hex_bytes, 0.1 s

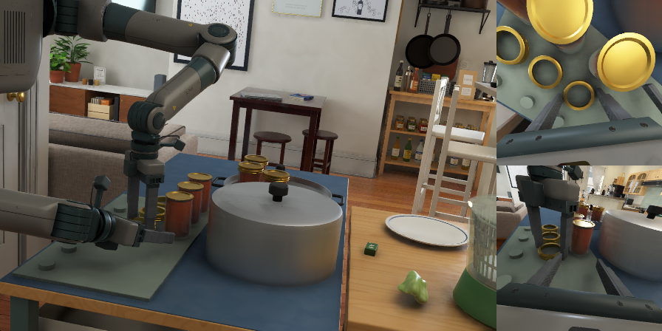R -166 493 1211, 48 34 81, 86 0 -51, 86. L -210 511 1308, 0 100 0, 56 0 -83, 86. Base. Camera 535, 3 25 97, 99 -10 0

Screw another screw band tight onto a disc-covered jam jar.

80080080080080080054E8067FF7FE80080080078B800800800
